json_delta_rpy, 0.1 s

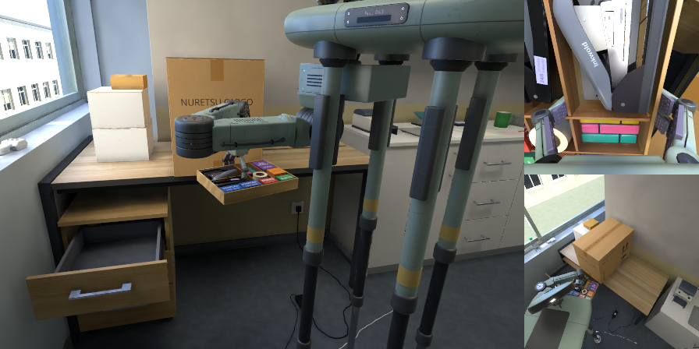R 549 40 785, 2 -1 -100, 98 -21 2, 108. Base. Camera -333 773 1194, 67 -66 -33, -70 -72 2

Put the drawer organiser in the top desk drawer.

{"arm": {"grip": 0.67}, "base": {"forward": 0.5, "left": 0.5, "turn_left": 0.2}}
